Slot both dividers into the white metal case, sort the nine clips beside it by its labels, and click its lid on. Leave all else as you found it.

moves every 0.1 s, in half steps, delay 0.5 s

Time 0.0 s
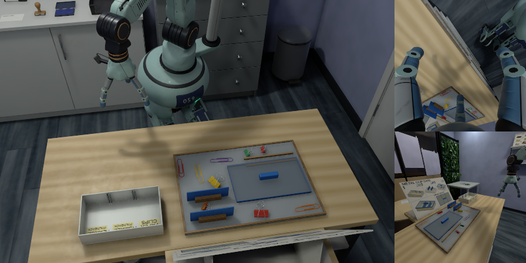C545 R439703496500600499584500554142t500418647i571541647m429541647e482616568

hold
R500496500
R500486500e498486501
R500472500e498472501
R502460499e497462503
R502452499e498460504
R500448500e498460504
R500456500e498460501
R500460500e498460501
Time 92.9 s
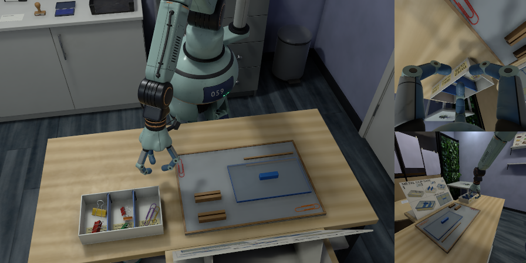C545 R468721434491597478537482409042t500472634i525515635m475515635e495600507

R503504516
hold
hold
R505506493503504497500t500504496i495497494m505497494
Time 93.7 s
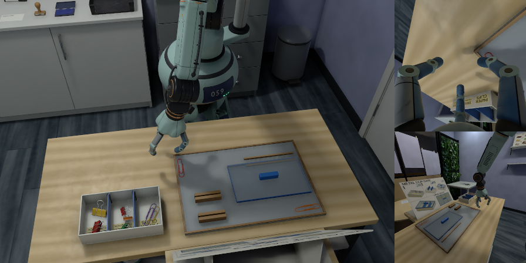C545 R471726460471596504534514407074t500455647i539523647m461523647e502597510

R511510482502510493500i493496499m508495499
R514512482502510493500m505497500
R514512482503510492500t500503500i498499500
R513512481503510492500t500500502m501500500
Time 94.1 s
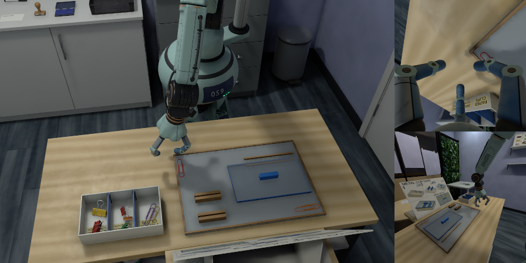C545 R473728458474596508529515406054t500463639i529517636m471517636e502600507

R511512482503510492500t500501499i496498498m504498498
R512512484503510492500t500504499i499500500m500500499
R512512484503510492500t500504498i498499499m503498498
R512512484503510492500t500503500i502501501m499501501
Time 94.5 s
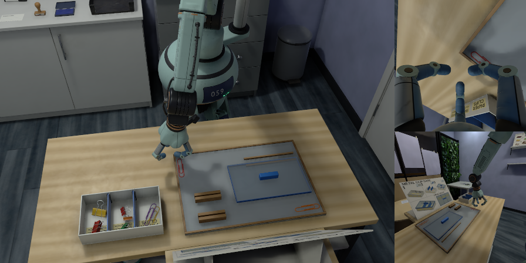C545 R476731454481597511523516404034t500472633i521512633m479512633e501604503

R511514482503510492500
R511514482503510492500
R512516484502510493500
R509524486503508495500m499500500
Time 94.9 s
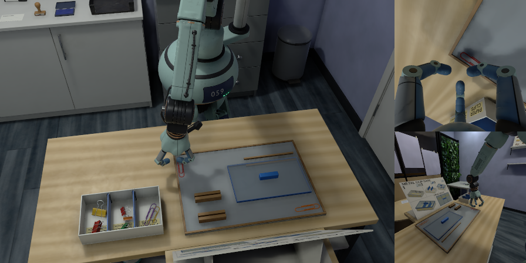C545 R479733451488598515517517403029t500474632i518511632m482511632e500608499

R506532489502506496500
R505524493500504497500
Rt500506500i496499502m505497500
Rt500511500i492498503m510495500
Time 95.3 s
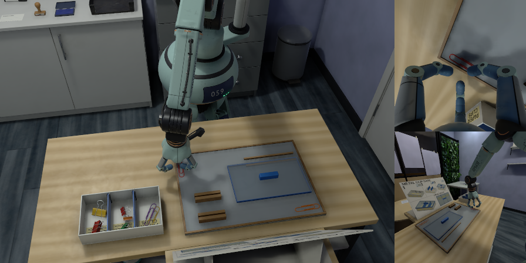C545 R482736447495598519510519402029t500477632i520512632m481511633e499613495

Rm509495500
Rt500498499i501503502m502499498
Rt500496498i502503500m504498495
Rt500498498i501503500m505498494
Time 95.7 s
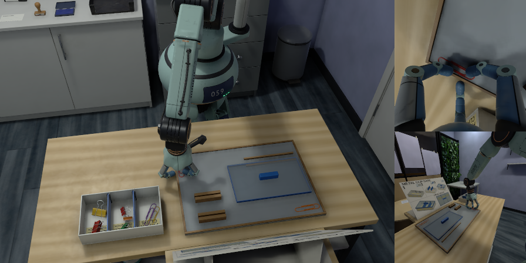C545 R484740444499598520506520402028t500477632i518508629m480511633e498618492

Rt500501498
Rt500505499i498500502m508496496
Rt500504499
hold
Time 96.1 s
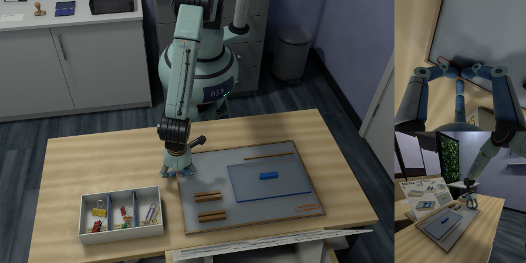C545 R484741444499598520506520402013t500486632i511505629m484509634e498618492

hold
hold
R501480502497500500500
R500452500492498499500
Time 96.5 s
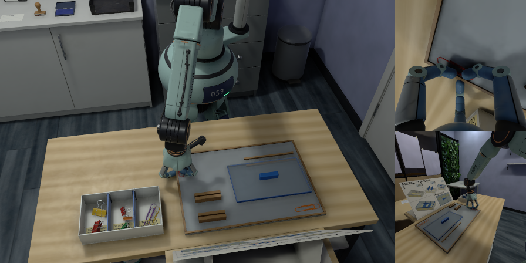C545 R484741444499598520506520402015t500484630i512505627m484508632e498618492

R497420497483498499500t500503500i498500500m509496496
R494406490476498497500i498499499
R486410475470496497500t500501503i500500504m498501504
R477424456468496496500t500498502i501501503m498501503
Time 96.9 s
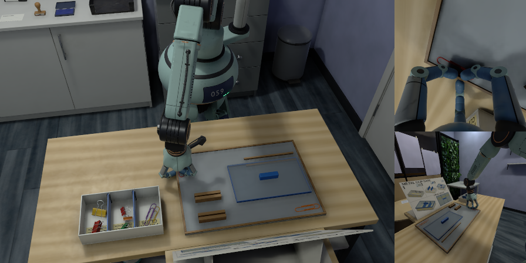C545 R484741444499598520506520402012t500486630i510505628m484508632e498618492

R469450434469496498500t500499502i501501503m497502503
R475480447480498499500m498501502
hold
hold
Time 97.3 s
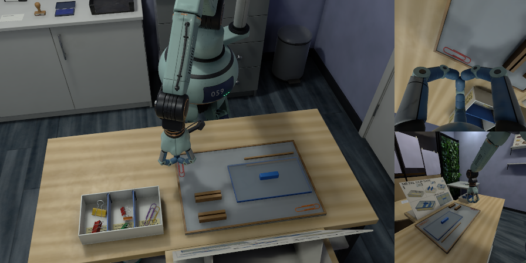C545 R483724442500600505507505400003t500489630i509505629m493504628e499606501

hold
R497508527507500508500
R492520552513500515500t500494501i506503501m495503500
R490526570516502518500t500482502i516509501m484509500
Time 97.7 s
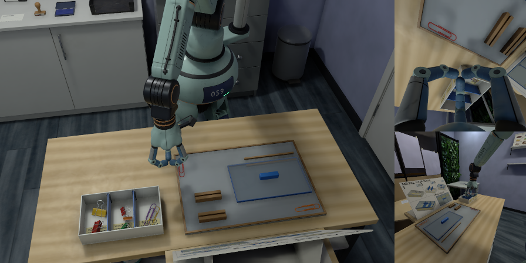C545 R478715431502599487510487401007t500488632i510506632m490506632e497601506

R489528579518502521500t500478505i526515512m475515511
R489528581520500523500t500476512i524514514m476514514
R489528579518500524500t500483511
R490526573517502522500
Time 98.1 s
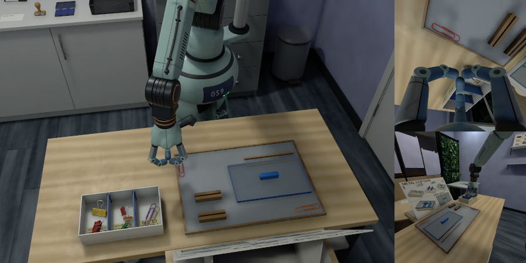C545 R477716435498600491510491401007t500488632i510506632m490506633e497601507

R493522562515502517500
R496514535509502511500
R498506513504500505500t500498501
hold
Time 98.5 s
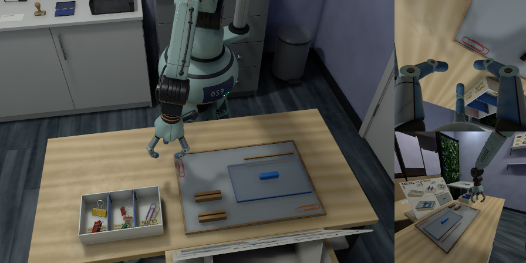C545 R474722452483598503510505401063t500463641i535520645m465520644e500598509

hold
R502516496502500499500
R502534496
R502540496
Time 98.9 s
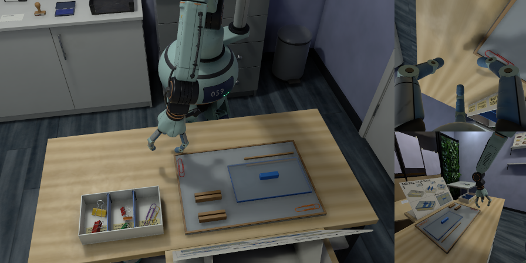C545 R473726463473596511508514401073t500456646i539523647m461523647e502598509

R500536497
R503520497
R506506495
R512504487
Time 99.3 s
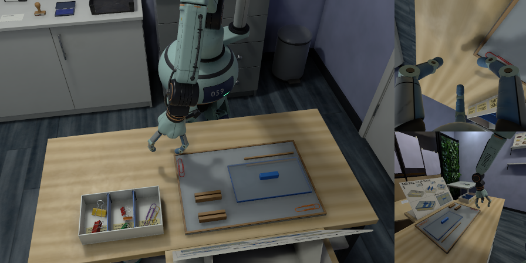C545 R473729463473596512508515401074t500455647i539523647m461523647e502599508

R521504476i504503501
R526502472i506504501
R527502473i507505501
R526502475i508506501
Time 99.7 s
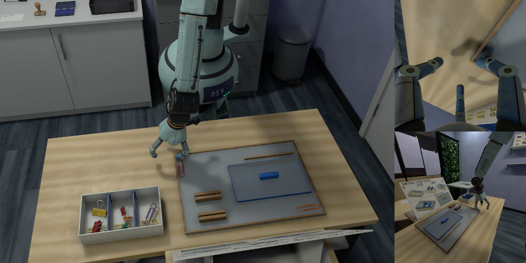C545 R473734462474596512508515401072t500455647i536521646m461523647e502603504

R524502473i509507501
R518502481i510508501
R508500491500498500500t500505495i500501494m505497494
R503488497497488497500t500510491i492497487m510494487
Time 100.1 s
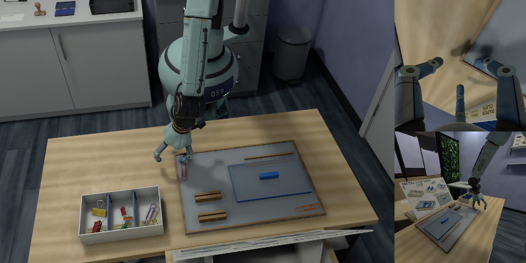C545 R478734457473596512508515401070t500455647i534519646m461523647e504605502

R502476499492476494500t500512487i490494488m511494487
R505476496489468491500t500511490i489494492m509494491
R509484489489468491500t500508494i491494497m509495497
R514494480489468491500m507496499
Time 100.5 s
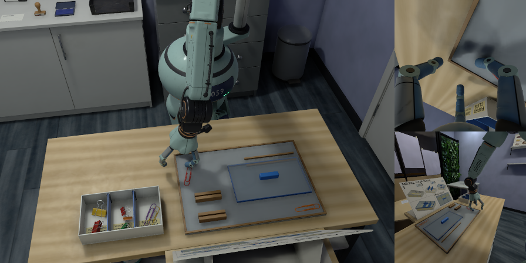C545 R482734453473596512508515401071t500455647i536520646m461522647e506607500

R519500476488468489500t500503499
R520500474488468489500t500504500i498499500
R520500474491468489500t500495502i498499499m502499499
R520502474491468489500t500501499i495497498m505497498
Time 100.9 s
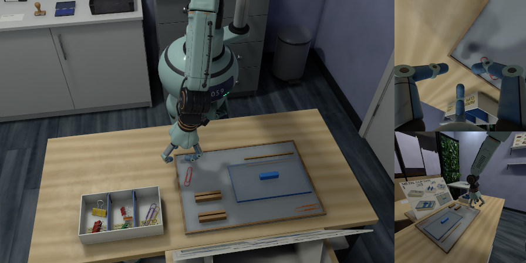C545 R483730452477597502527508404044t500469634i526515633m474515633e506602504

R519504476489472491500t500502499i499500500m501499500
R511502485492482494500t500507498i497499499m503498499
Rt500504500i502502501m498501501
Ri502501501
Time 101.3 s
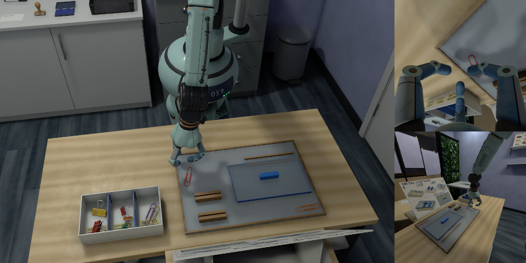C545 R487730446485598489549498413032t500474633i520511632m480512633e506600507

hold
R500502500502502499500t500499500i503501500m497502500
R501508502507512496500i502501500m498501500
R501516502513522494500
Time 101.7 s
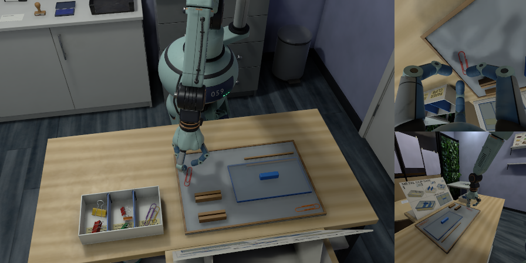C545 R490730442493598481563490423027t500476632i517510632m482510632e505600506

R501520502515528492500
R501520502515528492500
R501520502515528492500
R501522502513526491500
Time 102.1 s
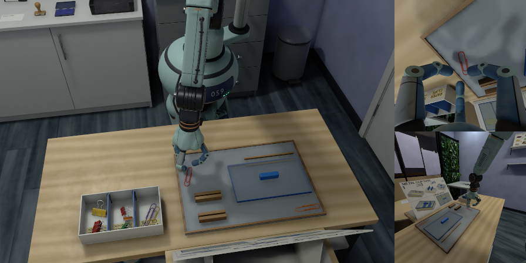C545 R491731442493598482562490422030t500477633i520511632m480512632e505600506

R500528500509518495500
R500532500
R501522502
hold
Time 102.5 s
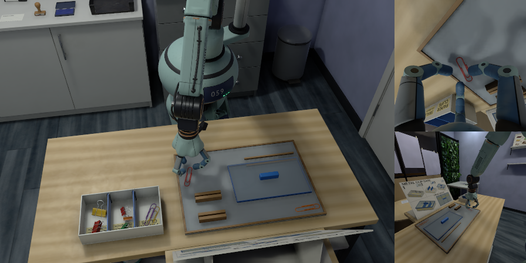C545 R491735443497600494544497410032t500476632i521512632m479512632e504605502

hold
Rt500506501i496498501m505498501
Rt500512501i490494501m510495501
Rt500511500m510494500
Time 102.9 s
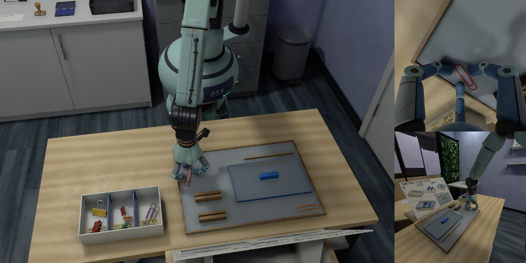C545 R491741443499600500534500406032t500476632i521512632m479512632e502610497

Rt500500499i499499499m502499499
Rt500501496i496497496m502500496
hold
Rt500501498m502502498
R500502500500500500500i496497498m502502500
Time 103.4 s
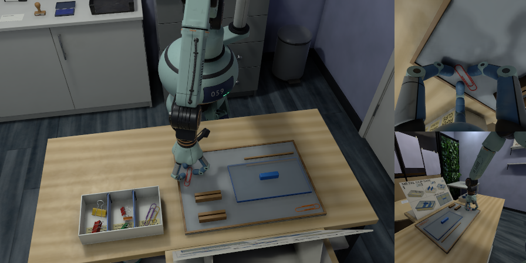C545 R491741443499600500534500406024t500481633i518511633m482510633e502610497

hold
hold
R499476498502496499500
R496448495502490499500
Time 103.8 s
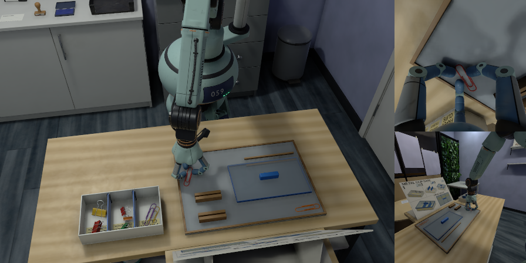C545 R491741443499600500534500406021t500482632i518510632m485507631e502611497

R489422488504480499500i495496497m502502499
R480414477509470498500t500503499i494495496m504501498
R462432456509468498500i493494496m505500498
R445460437509468498500t500504498i492496496m505497497
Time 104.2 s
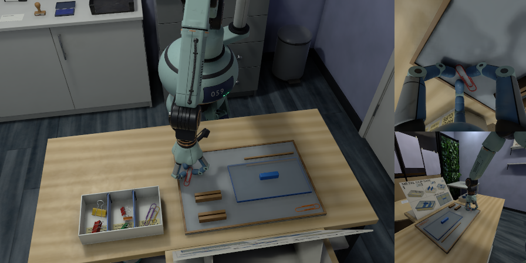C545 R491741443500600500534500406021t500482631i518510632m485507631e502611497

R433484423507468496500
R429498419507468496500
R427506417507468496500t500503499i491495495m503500499
R432510419506470498500
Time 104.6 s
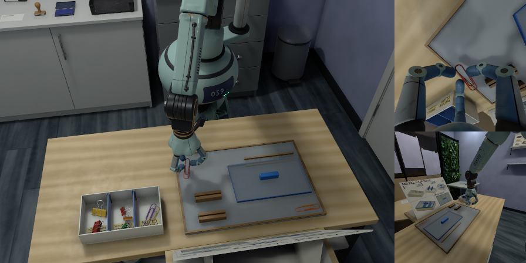C545 R489726440501600503547502412021t500482631i518510632m485508631e501605502

R439512431504474499500t500504499i493493495m503500499
R449514439504478499500t500505498i495492496
R463512458503484500500
Rm501499500
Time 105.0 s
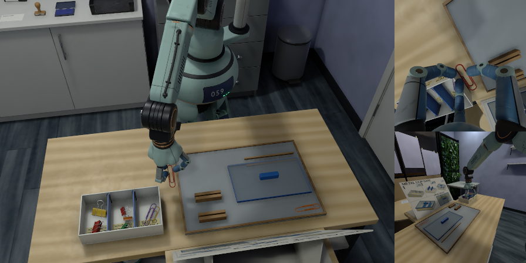C545 R475720426502600510567506426018t500484630i518511633m487505629e494617494

R496502495
hold
Rt500506496i497491497
hold
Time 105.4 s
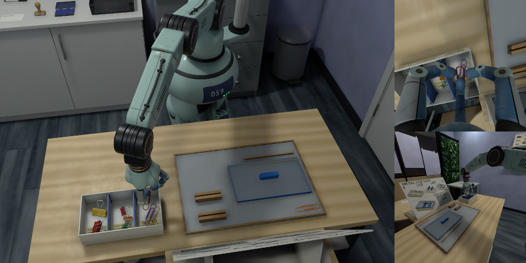C545 R462722411501599515581508441014t500483632i514511632m491506628e485643483

hold
R503518503
R503536503
R501538502499500498500
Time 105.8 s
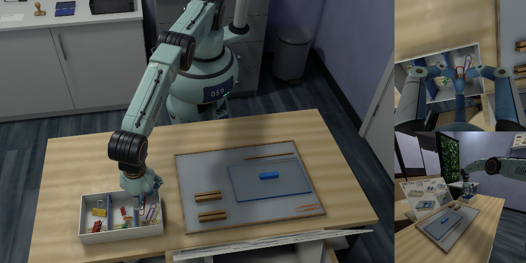C545 R460723409501599515582508444014t500483633i514511632m492505628e484651482

R500530500t500504498i495494496
R500516500t500501499i498498498
R500504500t500498500i500501500m499501500
Rt500496500i502502499m497502500
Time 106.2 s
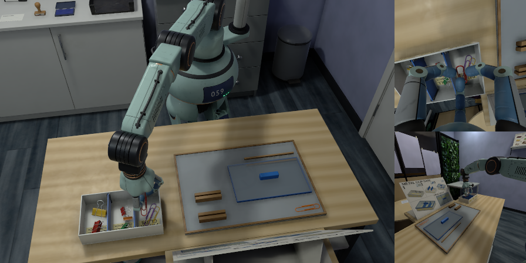C545 R460724409501599515582508444014t500484632i517509634m492505628e484650482

Rt500495500i504503499m496503500
Rt500496501i502502500m493504502
Ri500500499m493504503
Rm494503503
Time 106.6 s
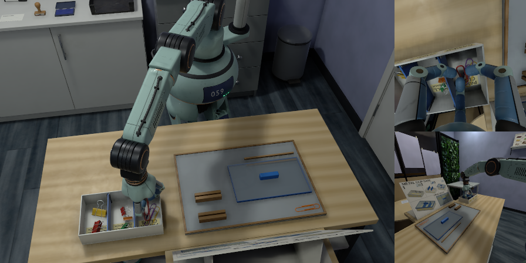C545 R460731409501599515582507444014t500484632i518509634m492505628e484652481

hold
Rm498501502
hold
hold
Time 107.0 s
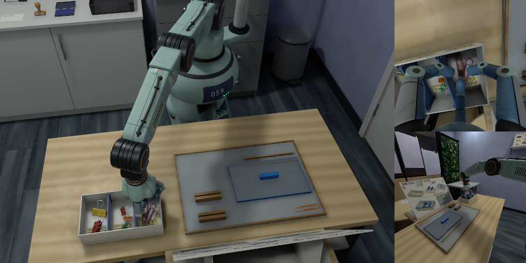C545 R460731409501599514582507444023t500479632i520511633m488507629e484652482

hold
R510466499
R526434499499498498500
R560446498495496497500
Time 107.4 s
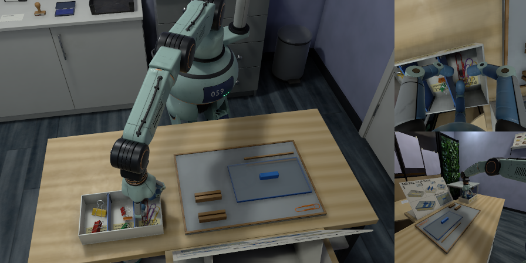C545 R460731409501599514582507444027t500478633i519511633m482510632e484652482

R592476496493496495500
R609492494493496492500
R612496495493496492500
R609498497493496492500
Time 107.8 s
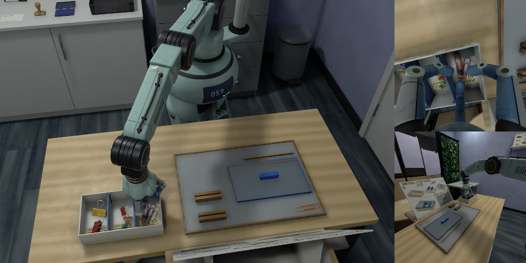C545 R462726408501599514583507444027t500478633i519511633m482511633e484650482

R611500496493496492500
R609500494493496492500
R609500494493496492500
R607500494493496492500
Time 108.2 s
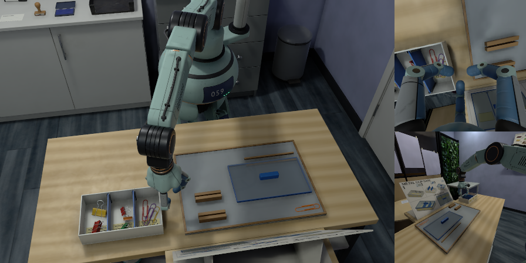C545 R482720407505599509584501446027t500478633i519511633m482511633e493636484

R609500494493496492500
R612500495493496492500
R609500494492496494500
R609500494492496494500
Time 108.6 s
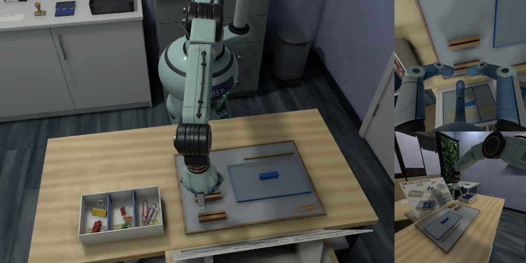C545 R506721406509599505586494449027t500478633i519511633m482511633e505630485

R609500494493496492500
R609502494493494492500
R609504494493496492500t500494500i505503500m495503500
R609504494493496492500t500488504i515509509m484509509
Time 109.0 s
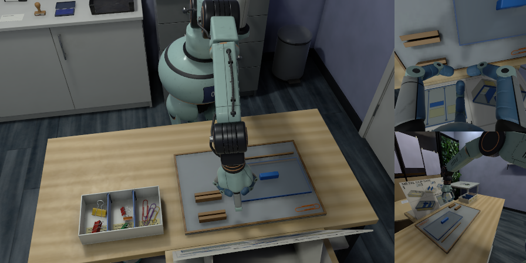C545 R530720405514599500587488452027t500478633i519511633m482511633e515629486

R609508494493496492500t500483511i519511514m480511514
R609514494491496492500t500483513i515509512m484509512
R608518493491496492500
R601520494493496492500
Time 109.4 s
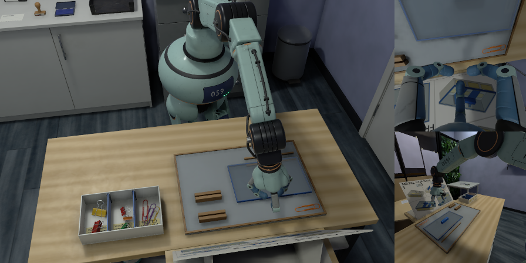C545 R555721403519598496588481456027t500478633i519511633m482511633e526631487

R585520497495496494500
R550512496
Rt500499500
hold
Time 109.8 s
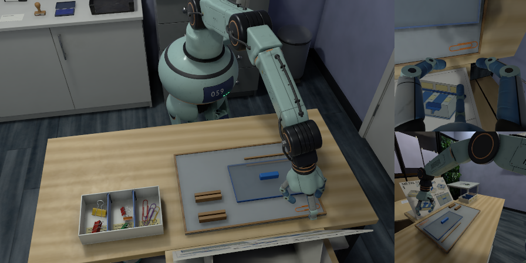C545 R579723402524597491588475460070t500459644i538522646m462522646e536638487

Rt500499500
R500502500
R495516504499500498500
R491532508
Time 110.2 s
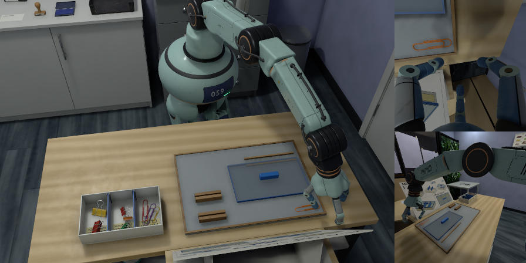C545 R594726401526596489588471463073t500456646i539522646m461522646e544648487

R492538507
R497538503
R500522503
R501506507
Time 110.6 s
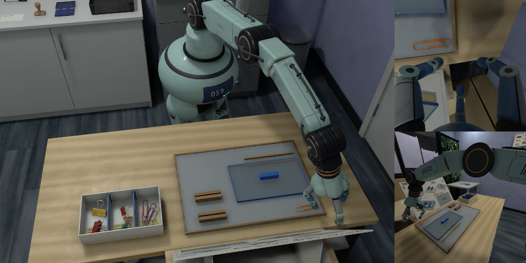C545 R594727401527596488588471463074t500455647i539522646m461522646e544648487

R502506514
R503506519t500497501
R503504516
R502500509t500501497i495497495m505497495
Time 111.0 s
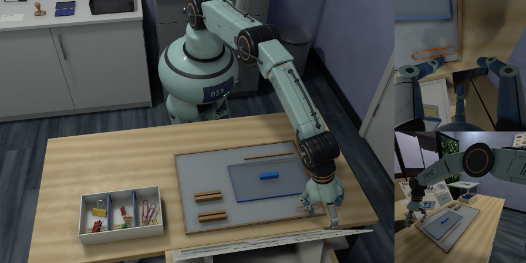C545 R592734402527595488588470463073t500456646i539522646m461522646e544649487

R500486506505496509500t500507492i490494487m510494487
R495472507509490519500t500511487i489494487m511494487
R483476517508488525500t500511490i491495491m510495491
R470490529508490527500t500508494i492495497m508495497
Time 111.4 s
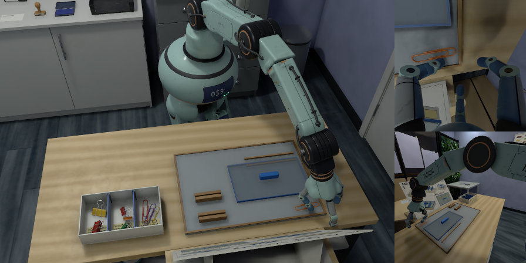C545 R592734405527595488588470463072t500458646i539522646m461522646e544645488

R462498536510488526500i497498499m503498499
R465502533508488525500t500503499i496498499m504497499
R480502520505494514500t500501500i499499499m501499499
R494502508502498506500t500495502i495497498m505497498
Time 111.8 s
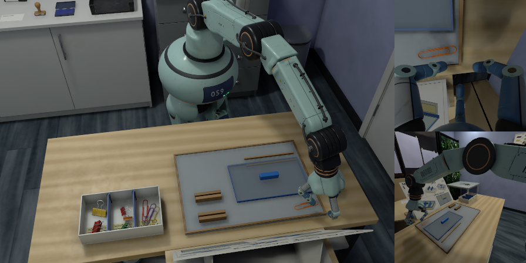C545 R591730407519598493592480467049t500467636i528516635m472516634e545646488

R498500501t500502500i500500501m500501500
Rt500505498i498499499m502499499
R500504500t500509496i496498498m504498498
R497528500t500507497i494497496m506496497
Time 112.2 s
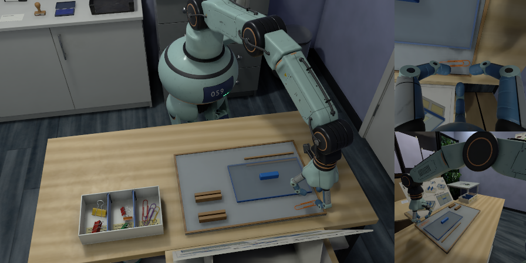C545 R584730414501600499596498474037t500473633i523513633m477513633e547644490

R496552501t500499501i501501501m499501501
R497554500
R499540498
R500522500
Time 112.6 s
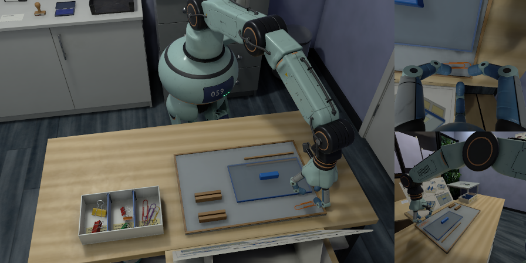C545 R583730414500600500597500474032t500475632i521512632m479512632e547643490

Rm499500501
hold
Rt500506501i496497501m504497501
Rt500512501i491494501m509494501
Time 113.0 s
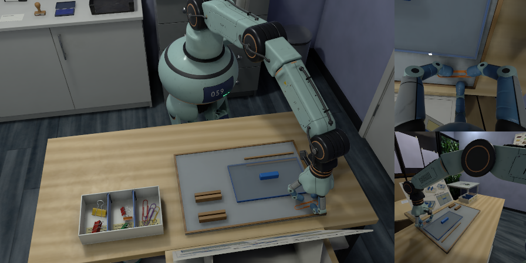C545 R583740414500600500597500474030t500476632i520512632m480512632e548648489

Ri490494500m510494500
Rt500500499i498499499m502499499
R500510500t500500497i498501497m504497496
R501510502501498502500t500500496i499502497m504496495
Rm504497498
